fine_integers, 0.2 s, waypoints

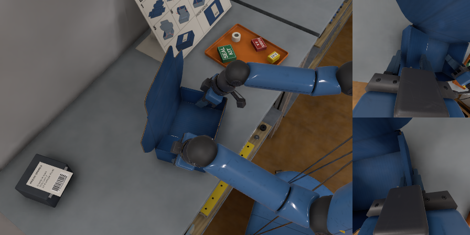R 540 -128 822, 48 1 -88, 5 -100 1, 14. L 525 105 874, 40 -29 -87, 3 -94 34, 51. Base. Camera 323 530 1818, 23 -48 -85, -92 -38 -4
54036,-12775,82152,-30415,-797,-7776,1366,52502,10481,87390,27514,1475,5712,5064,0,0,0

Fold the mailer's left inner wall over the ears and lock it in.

54094,-12979,80815,-30435,-646,-8134,966,52923,9919,85577,28619,1253,6814,5046,4,0,0
